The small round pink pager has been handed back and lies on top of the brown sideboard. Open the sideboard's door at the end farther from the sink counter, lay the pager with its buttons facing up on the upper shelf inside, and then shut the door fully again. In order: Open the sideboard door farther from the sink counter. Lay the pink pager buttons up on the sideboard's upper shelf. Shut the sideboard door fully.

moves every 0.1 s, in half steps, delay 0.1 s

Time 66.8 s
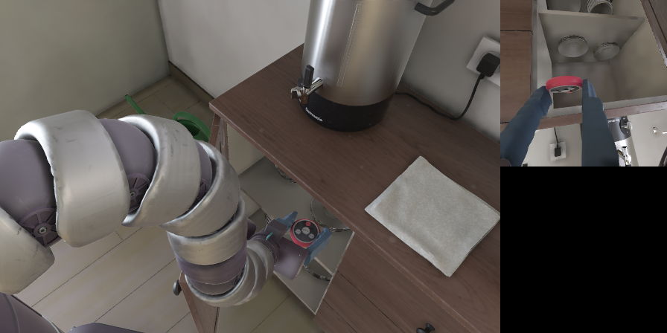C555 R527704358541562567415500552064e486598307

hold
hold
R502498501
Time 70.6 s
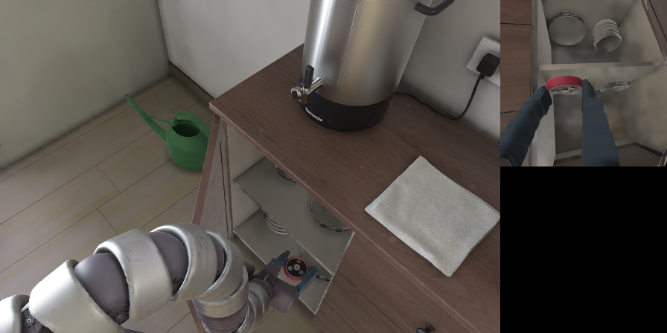C555 R527758358541562567415501552064e487651307

R484504568500482500500
R475506589500476500500
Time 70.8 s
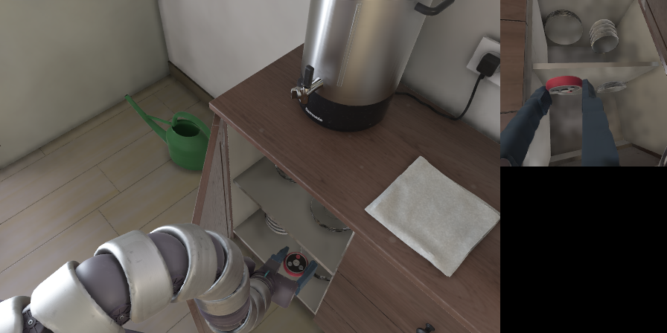C555 R527758363538562569413501548064e487652308

R473508602500470500500
R472508604503470500500
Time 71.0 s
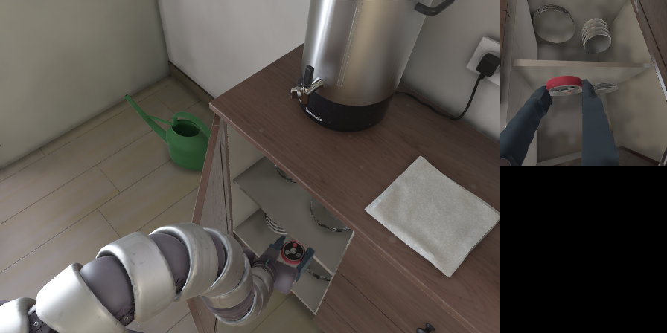C555 R524760376530562572407500538064e488655312

R475506604503470500500
R475506604501472498500
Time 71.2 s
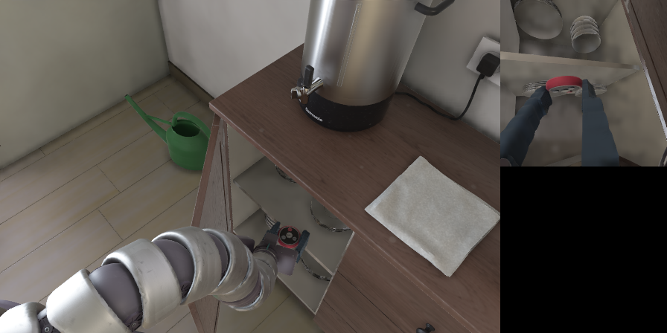C555 R522761384523562575404500530064e490656313

R478510599501476498500
R482520587501480498500
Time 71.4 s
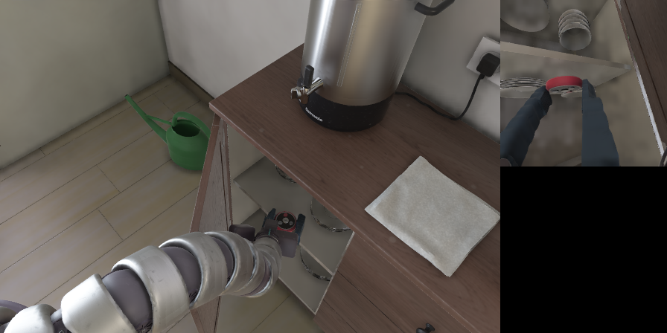C555 R519762396515562577402500518064e492660316

R489528572501488498500
R495534559501494498500
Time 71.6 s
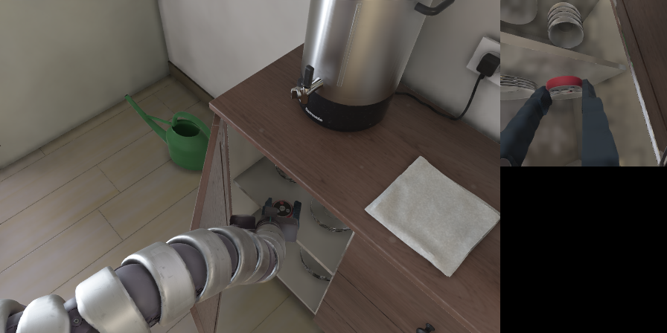C555 R518765407507562578400500509064e494667322

R496538542
R501534528
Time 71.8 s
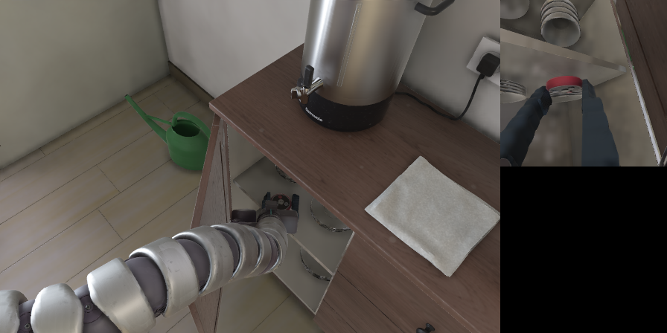C555 R517769412505562579400500507064e494670324

R498530513
R499518504
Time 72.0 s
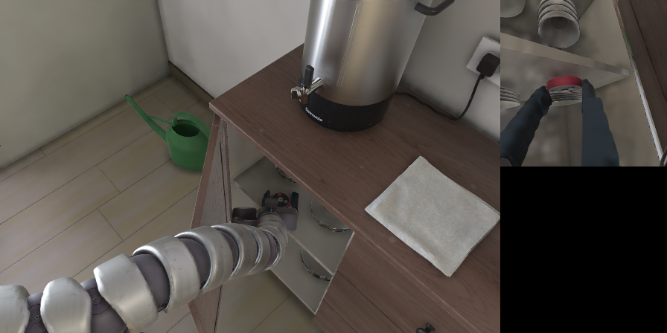C555 R517774416505561579400500507064e493677327

R498508499
hold
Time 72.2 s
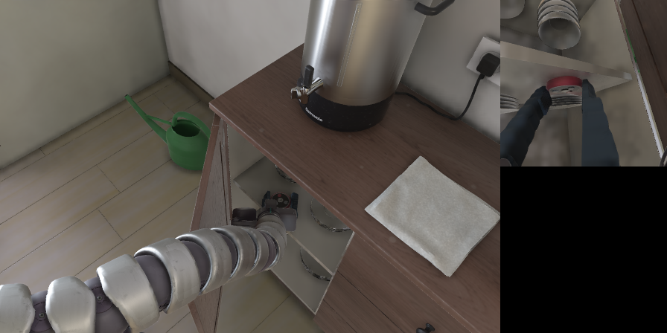C555 R518775416506561579400501507064e493678327

hold
R495500496499500502513
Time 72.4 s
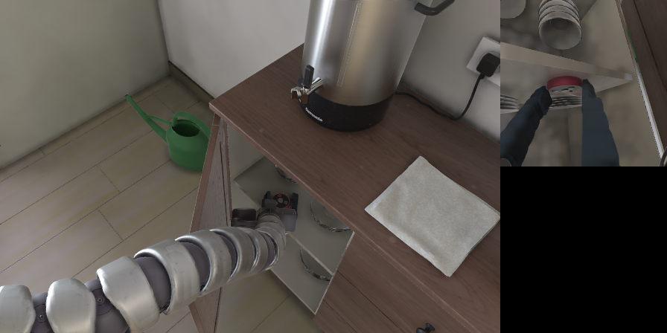C555 R518775416507561579400501508064e493678327

hold
R496500499
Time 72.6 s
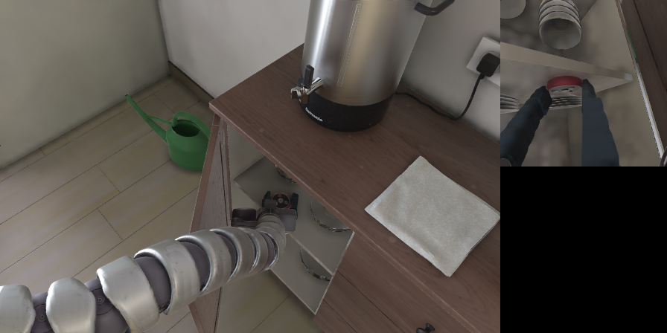C555 R518775416507561579400501507064e493678327

hold
R494498498
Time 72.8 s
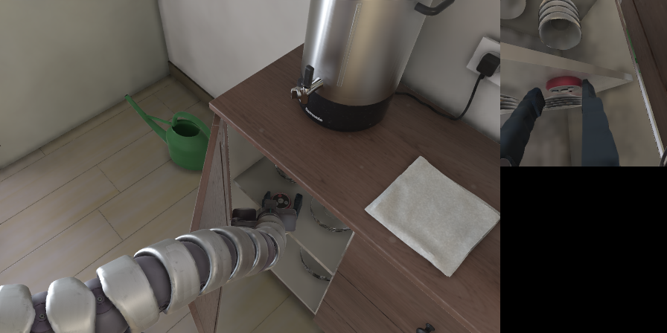C555 R518775416506562579400501508078e493678327

R492482497502500501500
R489462492
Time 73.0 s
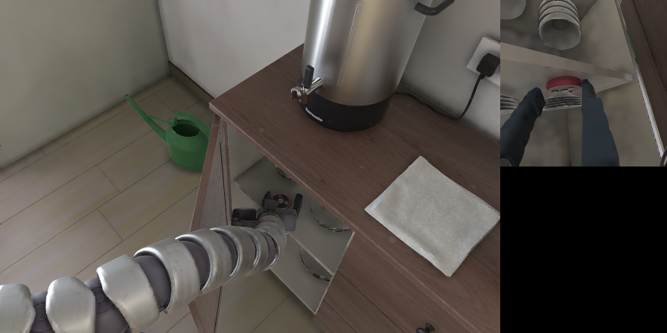C555 R518775416506562579400501508078e493678327

R491442478
R496432462500502500500
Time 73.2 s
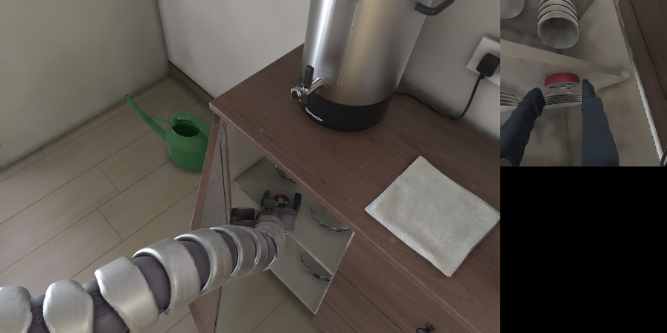C555 R516772415506561579400500508078e492675326

R499430439500504500500
R503430427502504501500
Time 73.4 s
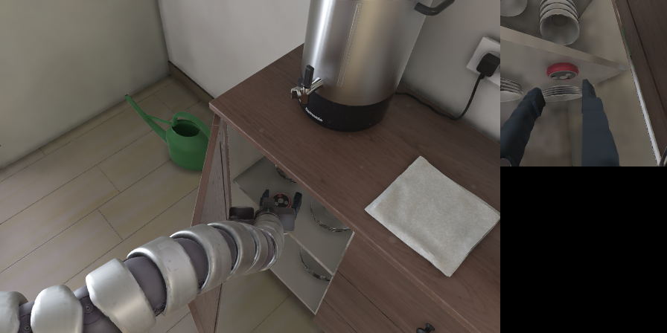C555 R516765411508561579400501509078e492667324

R503430420502502501500e497428455
R501432418502502501500e493432460
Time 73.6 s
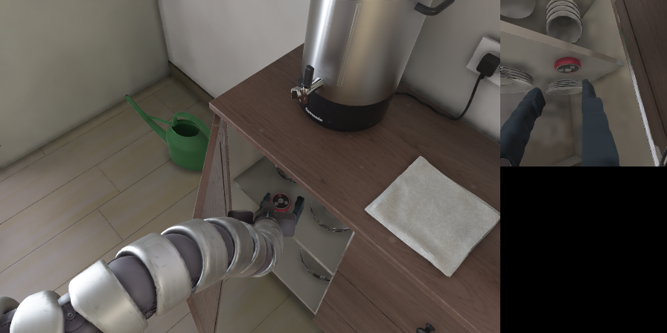C555 R517758403510561579401501512078e491658321

R504432418503504502500
R503432422503504502500
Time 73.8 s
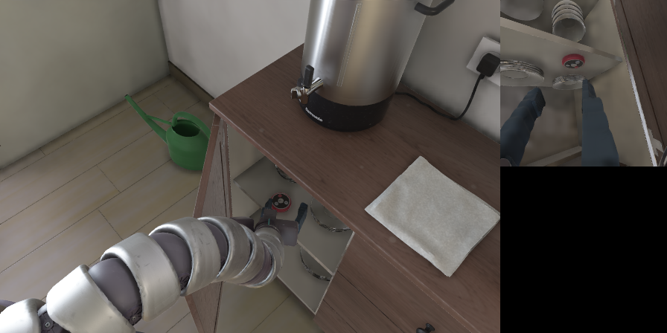C555 R517751394512561579401501514078e490650316

R502432421503502502500
R501432423502502501500
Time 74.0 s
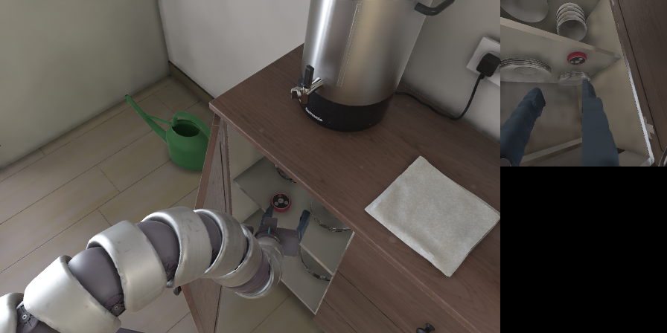C555 R518745385514560579401501516078e488642314

R505430424502504501500
R501432423503504502500
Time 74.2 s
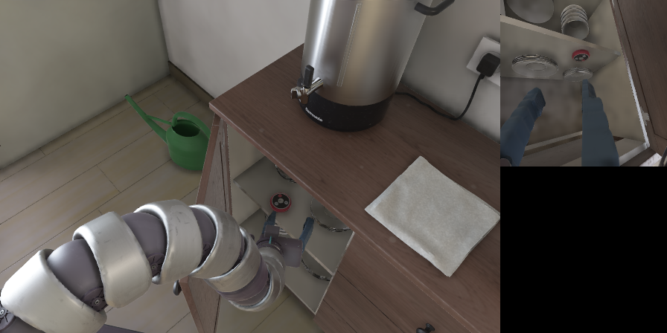C555 R518736374516560578402501518078e487631309

R503436427503504502500
R502440434
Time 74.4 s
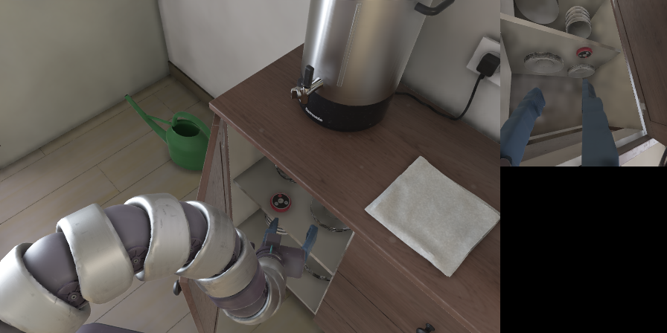C555 R519729365517560578402501521078e486625305

R502454451502502501500
R500468467
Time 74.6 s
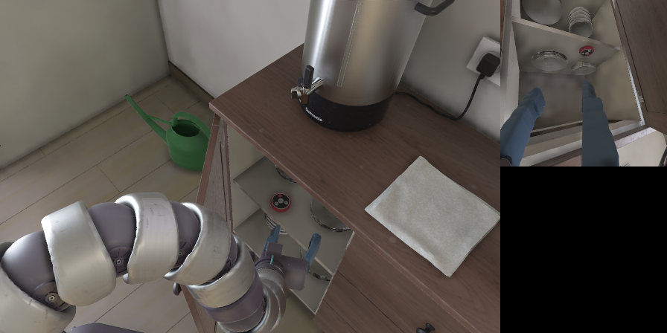C555 R520725360518560578402501522078e486623303

R499480484
hold
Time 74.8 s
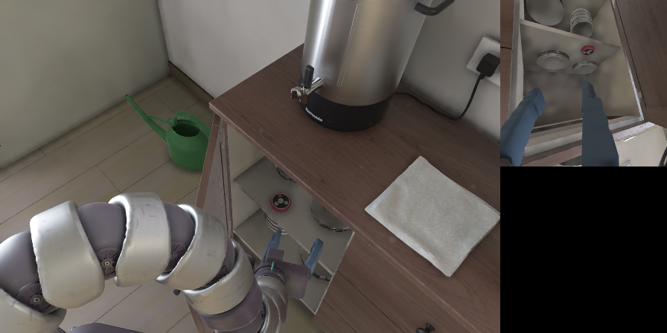C555 R520722356519559578403500523078e485620300

hold
hold
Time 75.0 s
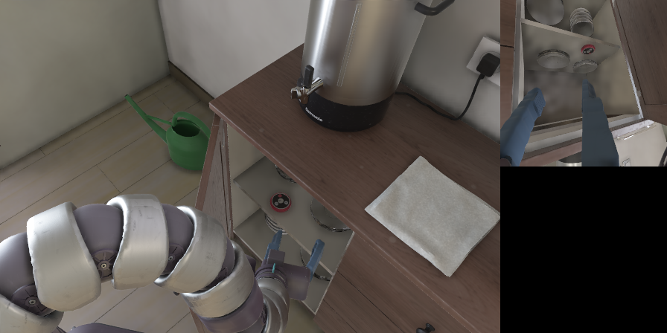C555 R520721355518559578403500523078e485620300

hold
hold
R496476505500506500500
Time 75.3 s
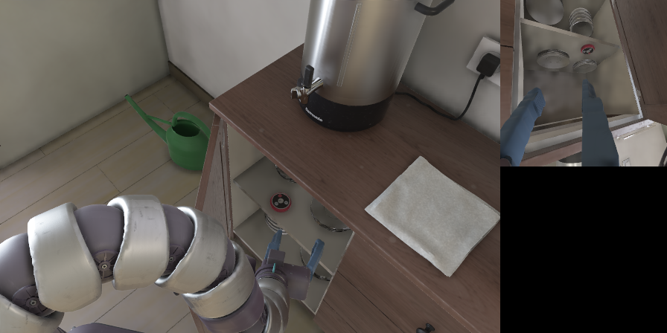C555 R520721356518559579403500522078e485620299

R496454509497514500495
R495428516496522499500
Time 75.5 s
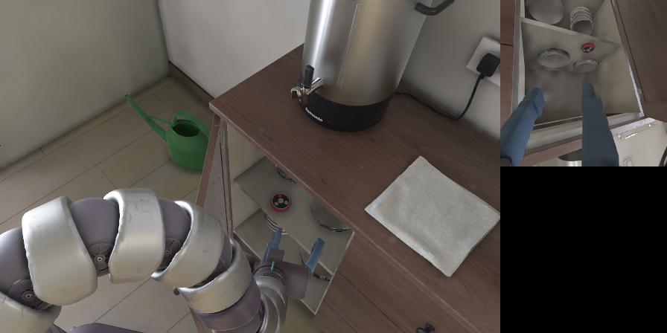C555 R520718356521559578403500526077e484618301

R494408521494528501494
R492394527496532502500
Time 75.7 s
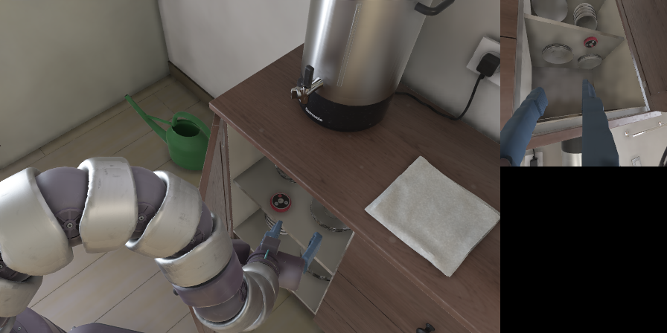C555 R519710358528561574406501534070e478611306

R490392527496532502495
R486396525493534502500
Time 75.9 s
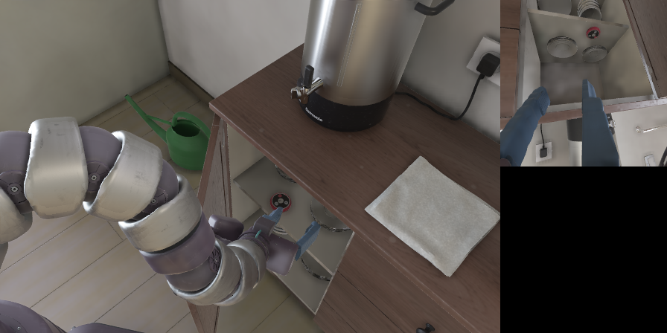C555 R518698361536562570411500546065e469600313

R480404523495536504495
R473414520496538502500
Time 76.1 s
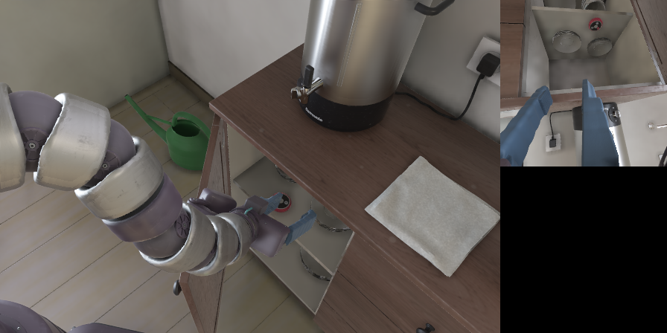C555 R517688363544564563418500557060e458588316

R469428512496538502496
R464440508495538504500
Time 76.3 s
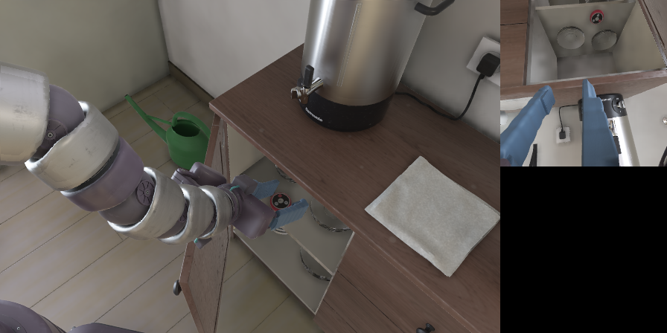C555 R514680365552565556427500568056e447579319

R459450504495538504495
R456462499496538502500
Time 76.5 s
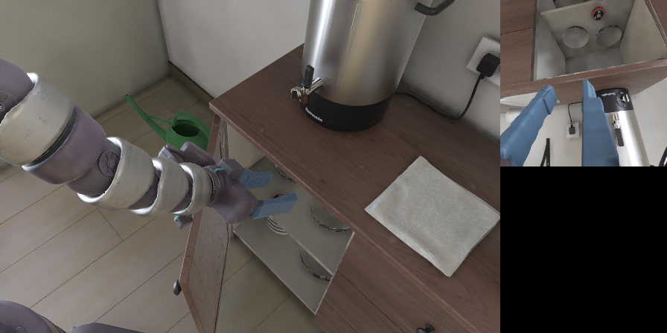C555 R510674365558566547437500578051e435573323

R452474494498540503495
R446484492498540503500
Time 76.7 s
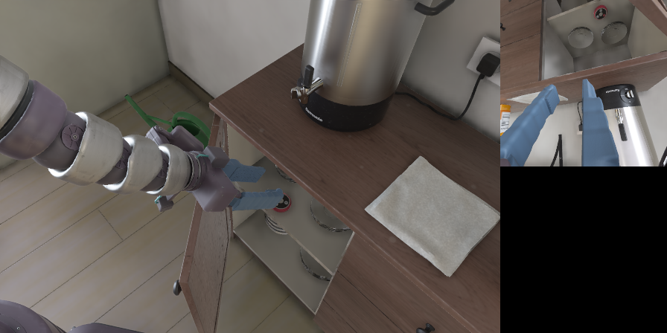C555 R505671365563567538448500586046e423571327

R441492488499540502494
R438498486499538502500
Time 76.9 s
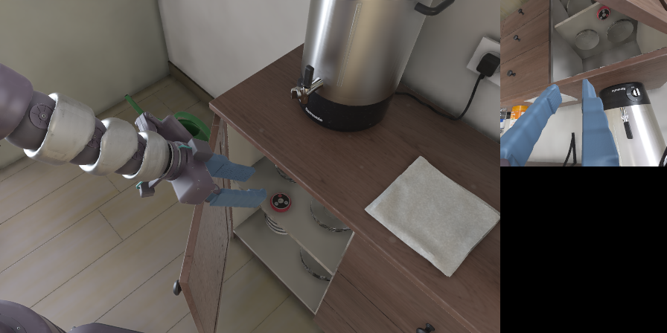C555 R499670364567568529461500592041e411572333

R436502482499538502494
R431506478499540502500
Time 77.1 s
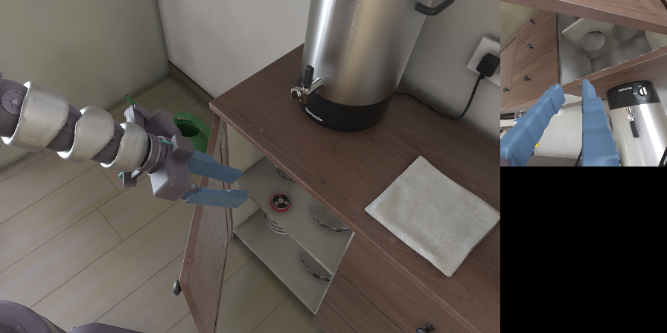C555 R492671362570569519474499597035e399575337

R427512477499540502494
R423520472497540500500
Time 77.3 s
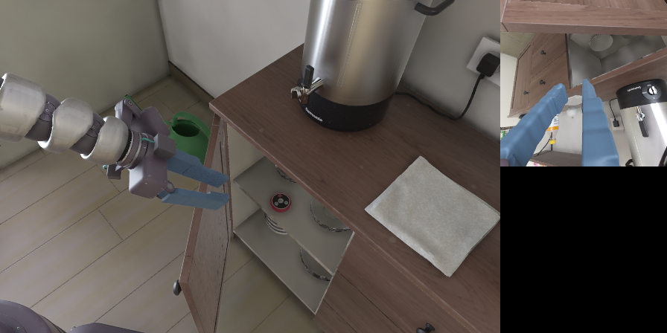C555 R483672359572569506492499600026e383581341

R420526467497540500493
R416534462498538499500
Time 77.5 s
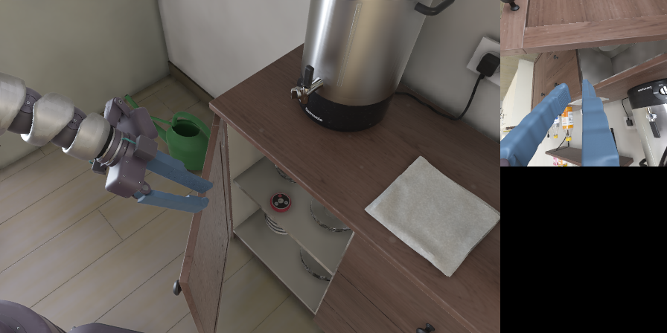C555 R475675356573568495507499600019e373586343

R413544457498538499492e434550515
R418560456498538499500e456544525
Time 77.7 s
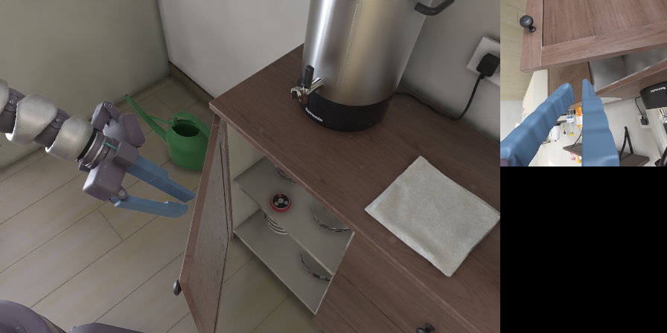C555 R468678353573567488517499599016e368590343

R435574461497534500497e481544538
R468588473499522502500e504556548
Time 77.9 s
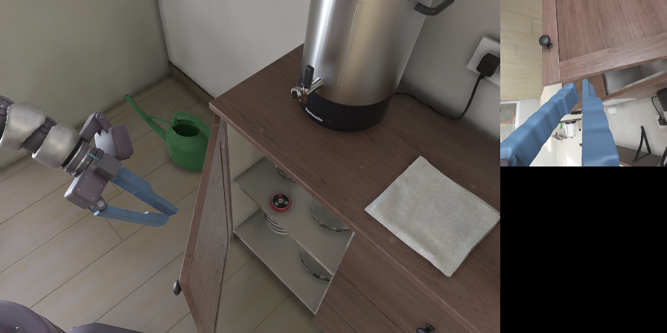C555 R459686349572566479529499596008e362595345

R498596483498512503500
R521578488
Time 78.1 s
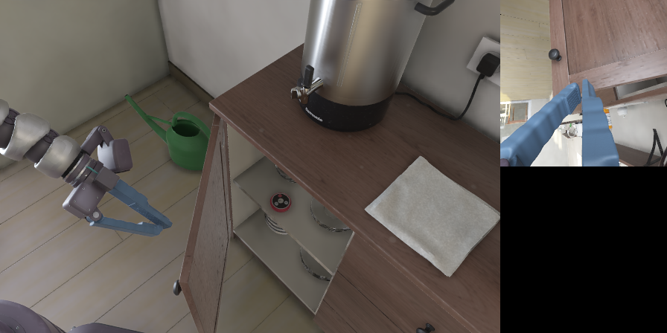C555 R458699346571565473536500593006e362607353

R536550492
R548524493502496504500
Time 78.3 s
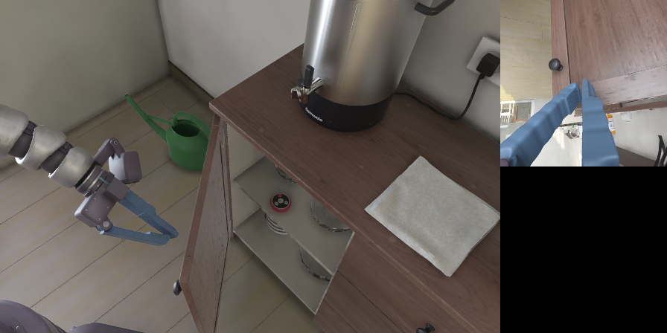C555 R460704345570565471537501593006e364610355

R559506495502492504500
R578496493502486504500
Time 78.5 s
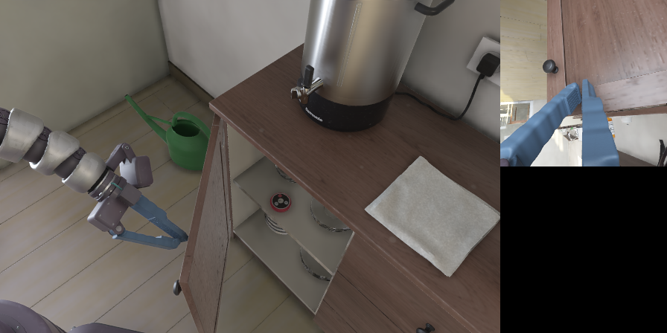C555 R466706345570566473536501593006e369613357

R595496497503478502500
R600496500503472502500
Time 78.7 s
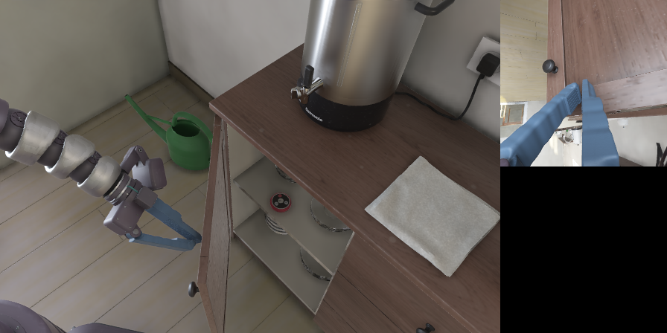C555 R475706344570567476531501595006e376612358

R596494505503470500500
R591494509502470497500
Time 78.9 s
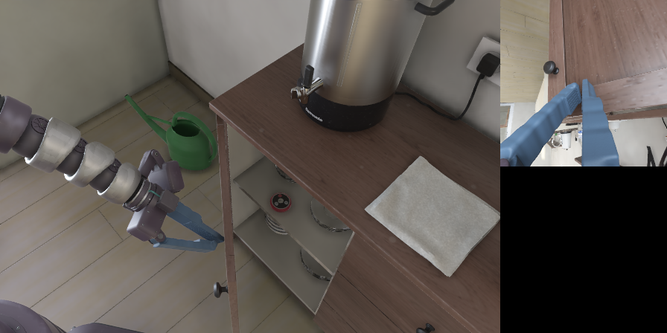C555 R486706345571568484521501598006e385612358

R586496515502468497500
R578496519501468496500
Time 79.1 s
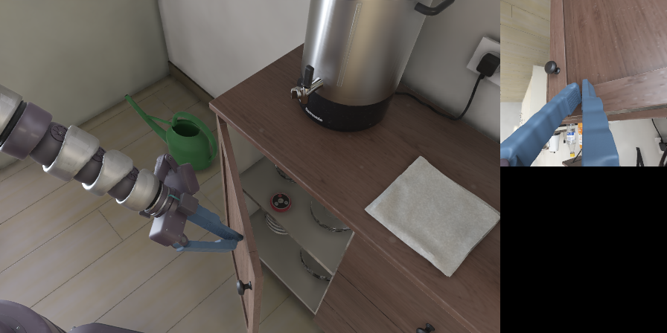C555 R496706346573568491511501599006e394612358

R570496520502470494500
R563496523502472494500e553522493
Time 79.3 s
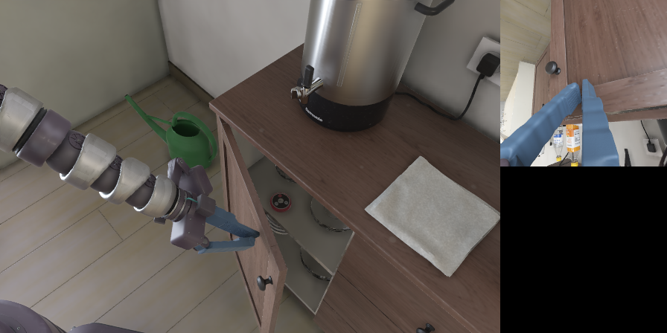C555 R505706348574567499500501600006e401614357

R558494523502472494500e557512491
R552492524504474495500e556510489
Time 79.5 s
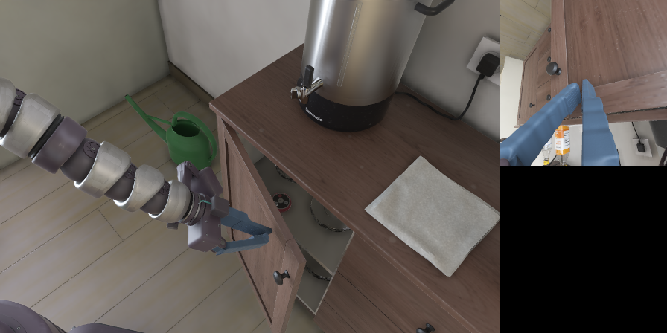C555 R512707350574566506491501600006e408616356

R544494521504476495500e550510487
R540494520502478494500e550508490
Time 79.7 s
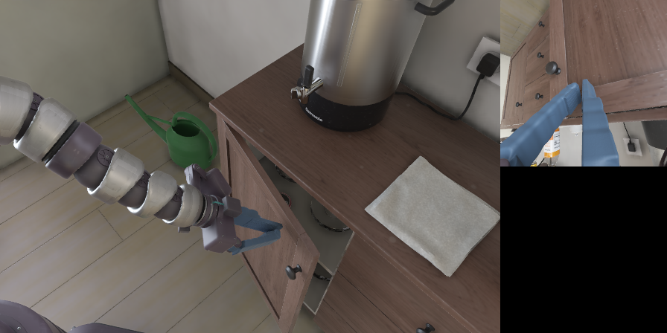C555 R517706353574566513482500598006e414616355

R536496519502480494500
R532494517502482494500
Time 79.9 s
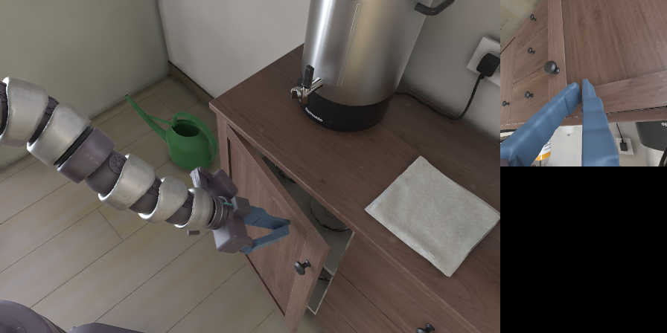C555 R523706355574564520473501596006e422616353

R528494516504482495500e556492485
R525496516504484495500e565482484
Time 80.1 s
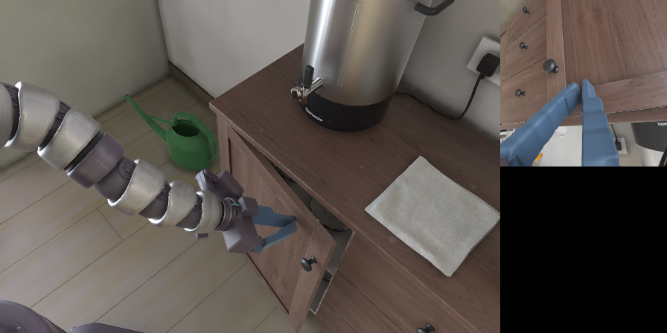C555 R525706357574563524469501595006e424617352

R525496514504484495500
R520494517502484497500
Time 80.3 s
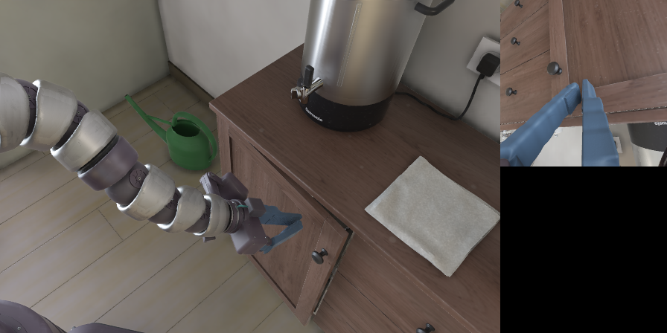C555 R529706359573561530462500593006e434615349

R518496513502488497500
R515496514502488497500e535498487
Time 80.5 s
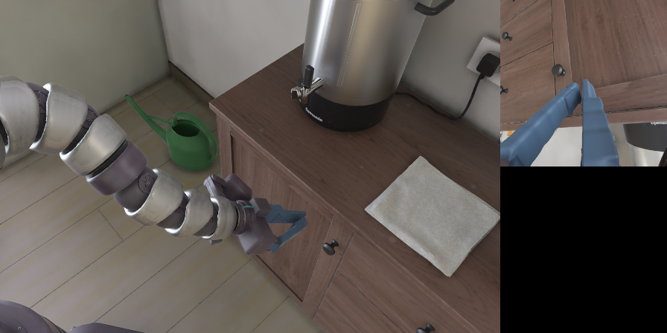C555 R531706360572561533459500591006e435615348

R513496512502488497500e540494487
R514496511501490498500
